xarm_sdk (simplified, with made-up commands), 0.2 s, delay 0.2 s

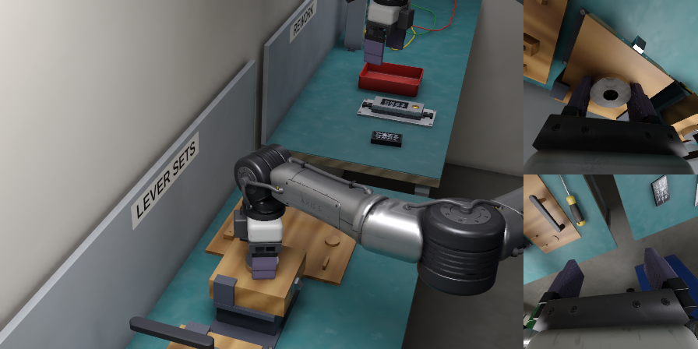R 516 37 313, 0 0 -100, 0 -100 0, 94. L 478 548 114, 0 0 -100, -60 80 0, 56. Camera -11 1336 861, 45 -72 -53, -84 -55 3
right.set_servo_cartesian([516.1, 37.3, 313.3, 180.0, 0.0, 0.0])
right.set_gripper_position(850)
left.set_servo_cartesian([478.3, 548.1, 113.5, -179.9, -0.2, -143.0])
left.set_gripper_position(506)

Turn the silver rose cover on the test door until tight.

right.set_servo_cartesian([516.3, 37.9, 313.3, 180.0, 0.0, 0.0])
left.set_servo_cartesian([479.0, 548.8, 113.5, -180.0, 0.2, -178.0])
left.set_gripper_position(641)
